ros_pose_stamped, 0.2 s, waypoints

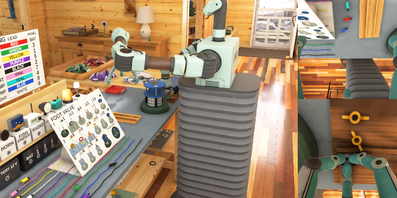R 432 -367 801, 0 0 -100, -48 -88 0, 10, tips 0 -13 144, 11 6 144, -11 6 144. L 512 136 1083, 0 0 -100, 48 -88 0, 142, tips 0 88 144, 76 -44 143, -76 -44 143. Base. Camera -229 1597 1601, 35 -86 -36, -93 -37 -1
right_pose: {position: {x: 0.4316, y: -0.3667, z: 0.8007}, orientation: {x: -0.969, y: 0.248, z: -0.001, w: 0.001}}
right_gripper: {position: 0.0102}
right_thumb: {thumb_x: 0.0000, thumb_y: -0.0132, thumb_z: 0.1442}
right_index: {index_x: 0.0113, index_y: 0.0064, index_z: 0.1443}
right_middle: {middle_x: -0.0114, middle_y: 0.0063, middle_z: 0.1442}
left_pose: {position: {x: 0.5121, y: 0.1355, z: 1.0835}, orientation: {x: -0.968, y: -0.250, z: 0.001, w: 0.002}}
left_gripper: {position: 0.1421}
left_thumb: {thumb_x: 0.0000, thumb_y: 0.0881, thumb_z: 0.1436}
left_index: {index_x: 0.0761, index_y: -0.0440, index_z: 0.1434}
left_middle: {middle_x: -0.0761, middle_y: -0.0441, middle_z: 0.1433}
base: {forward: 0.0000, left: 0.0000, turn_left: 0.000}

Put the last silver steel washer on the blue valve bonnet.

right_pose: {position: {x: 0.4305, y: -0.3665, z: 0.8021}, orientation: {x: -0.969, y: 0.247, z: 0.000, w: 0.000}}
right_gripper: {position: 0.0000}
right_thumb: {thumb_x: 0.0000, thumb_y: -0.0114, thumb_z: 0.1435}
right_index: {index_x: 0.0074, index_y: 0.0043, index_z: 0.1425}
right_middle: {middle_x: -0.0073, middle_y: 0.0046, middle_z: 0.1424}
left_pose: {position: {x: 0.5125, y: 0.1356, z: 1.0833}, orientation: {x: -0.968, y: -0.250, z: 0.001, w: 0.002}}
left_index: {index_x: 0.0760, index_y: -0.0436, index_z: 0.1434}
left_middle: {middle_x: -0.0760, middle_y: -0.0441, middle_z: 0.1434}
base: {forward: 0.0000, left: 0.0001, turn_left: 0.000}
